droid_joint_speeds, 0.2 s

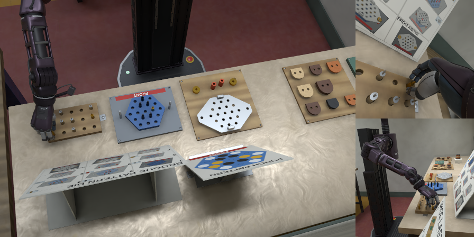R joints 67 84 -96 81 59 -25 47, 459 -544 836, 8 -3 -100, 91 -40 9, 18, tips 13 24 104, 20 55 105, 5 55 105, -8 34 56, -18 33 50. Torso joints 646. Base. Camera 964 -362 1908, -38 20 -90, 29 95 9

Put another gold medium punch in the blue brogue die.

[0.00, 0.00, 0.00, 0.00, 0.00, 0.00, 0.00, 0.89, 0.000, 0.026, 0.000, 0.000, -0.025, 0.000, 0.001, -0.026, 0.000, 0.000, 0.000, 0.000, 0.000, 0.000, 0.000, 0.000, 0.000, 0.000, 0.00]
